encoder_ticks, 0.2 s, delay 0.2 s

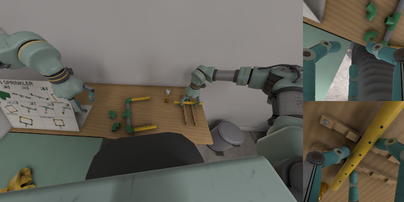R joints 86 51 -109 96 -118 81 34, 494 -315 29, 0 0 -100, -98 17 0, 60, tips 0 -17 146, 42 24 146, -42 24 147. L joints 128 52 -126 124 -99 88 -9, 398 261 228, 0 0 -100, 69 -72 0, 50, tips 0 33 146, 29 -16 147, -28 -16 146. Torso joints 375. Base. Head -7 53. Camera 100 -9 602, 60 -7 -80, -12 -99 0
3031,2625,802,3144,700,2965,2437,60,0,-17,146,42,24,146,-42,24,147,3502,2636,613,3462,917,3045,1948,50,0,33,146,29,-16,147,-28,-16,146,375,0,0,2048,1970,2647

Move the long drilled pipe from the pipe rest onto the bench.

3031,2626,802,3146,700,2966,2438,60,0,19,127,43,23,147,-42,23,147,3503,2637,613,3463,917,3046,1949,50,0,33,146,28,-16,147,-28,-16,147,375,0,0,2048,1969,2647
